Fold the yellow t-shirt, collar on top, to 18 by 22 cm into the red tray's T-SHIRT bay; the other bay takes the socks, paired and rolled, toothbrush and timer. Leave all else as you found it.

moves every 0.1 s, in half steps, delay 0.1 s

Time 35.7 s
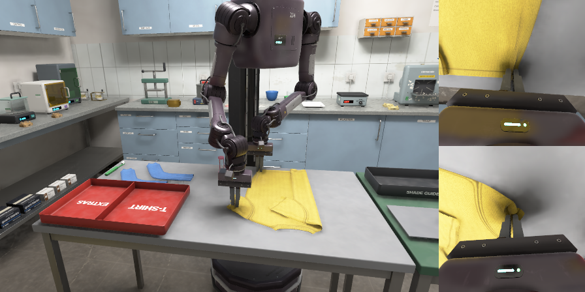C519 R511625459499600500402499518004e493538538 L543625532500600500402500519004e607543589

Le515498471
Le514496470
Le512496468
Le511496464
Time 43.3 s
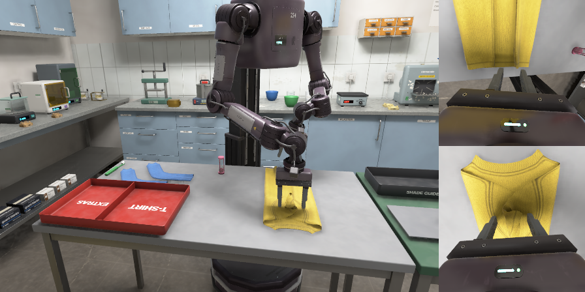C519 R559621449499600495402500518066e501542514 L569607527474596504405474518036e624540589

R529498497 L516486500498500486500e515494477
R530498495 L514486498495500485500e533488461
R530498495 L514488501497500487503e550478447
R529498497 L514488501497500487500e553470436
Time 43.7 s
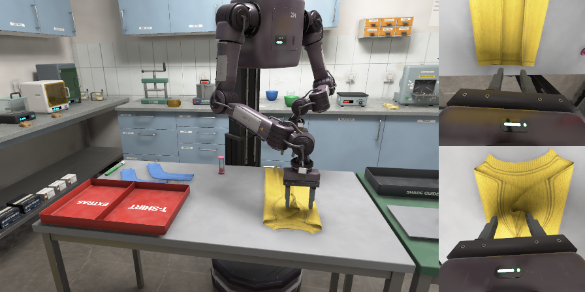C519 R565621448499600495402500518063e505542510 L572604527485599502403485518036e631537581

R526498496500500500494 L515488503498500486500e548464433
R524498498 L515490503498500488500e539464435
R521498497 L513490502499500490500e532466441
R521498497497500500500 L510492502501500492500e521470451
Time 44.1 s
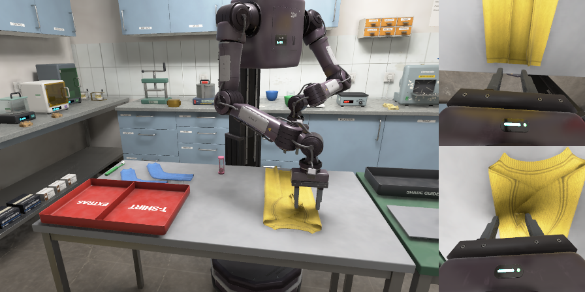C519 R571621447499600495402500518057e509542508 L576602526495600500402495518039e640529568

R524498498 L507492502499500493500e515474459
R523498496497500500500 L505494503499500496500e511482472
R524496498497500500495 L503496503500500497500e506488482
R520496499 L503498503
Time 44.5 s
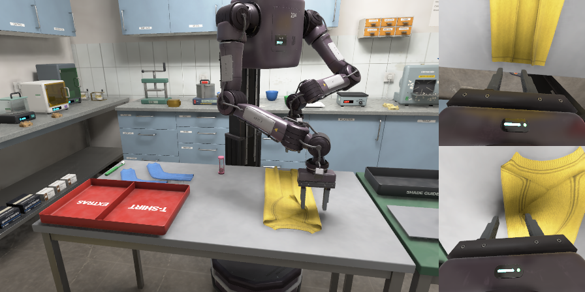C519 R576621446499600493402500518057e511541505 L578600527499600500402499518039e642525561

R520498499497500500493
R516498500
R513496500
R511486501 L498500501
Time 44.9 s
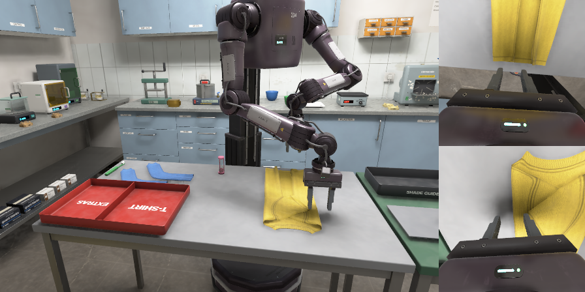C519 R580621445499600492402500518050e514541503 L578600527500600500402500518039e642525561

R508476503
R508466509
R508460512
R505462509
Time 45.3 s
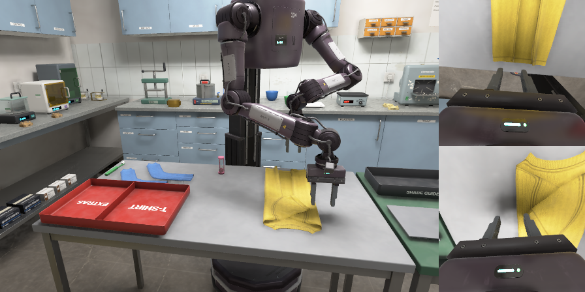C519 R583615446499600492402500518050e514541505 L578600527500600500402500518039e642525561

R504472507
R501486504
hold
R498498501
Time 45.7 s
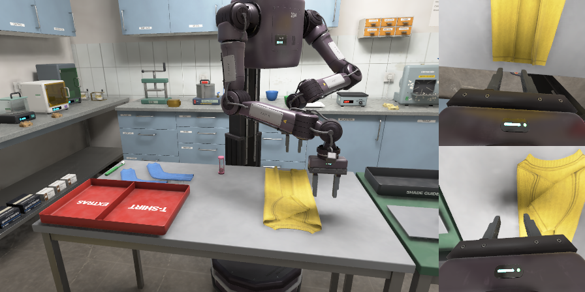C519 R583610447499600492402500518050e514541506 L578600527500600500402500518039e642525561

hold
hold
B501501494
B503502483
B505503470
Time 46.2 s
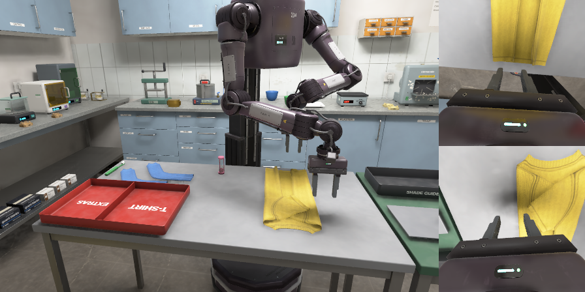C519 R582610446499600492402500519050e513541507 L578600526500600500402500520039e643525559

B506504458
B508505449
B509505441
B511506434
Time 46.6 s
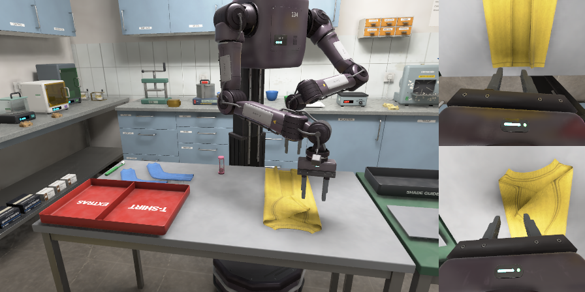C519 R568610441498600492405500533050e508541511 L575600521500600500406500533039e644525543

B511506428
B512507426
B512507426
B512507427
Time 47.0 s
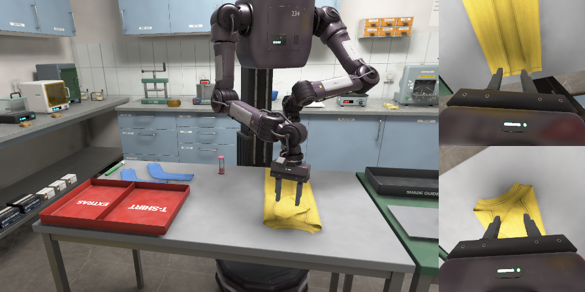C519 R545610437496600493415500553050e502541518 L569600513500600500415500553039e641525519

B511506430
B510506436
B509505443
B507504451
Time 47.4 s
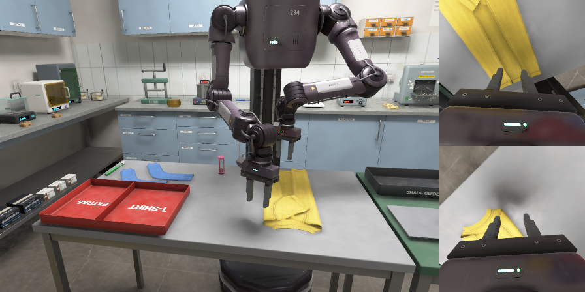C519 R522610438495600494428500569050e497541526 L562600507500600500428500570039e634525498

B506503462
B504503474
B502502486
hold
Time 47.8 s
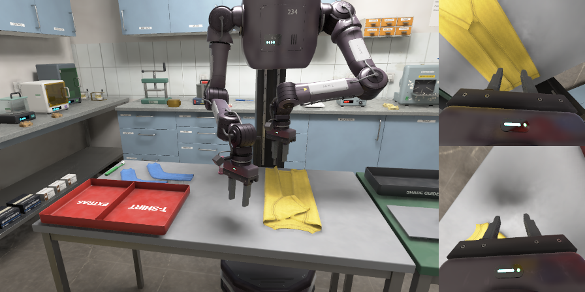C519 R511610440494600495436500577050e496541530 L558600505500600500436500577039e629525490

hold
hold
hold
hold
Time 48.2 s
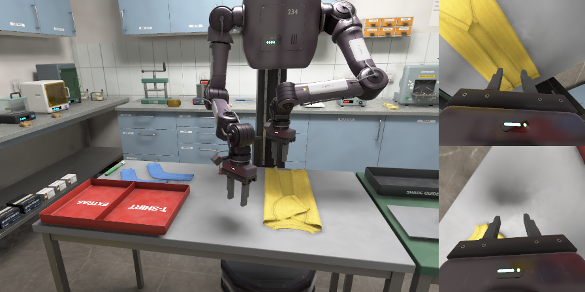C519 R511610440494600495436500577050e496541530 L558600505500600500436500577039e630525490

R505496509500494500500 L505500503500502500500
R509494516500490500500 L512500505500506500500e511488488
R512494524502486499500 L516500507500508503500e515482484
R512494526502484499497 L516500507500510503500e520482486
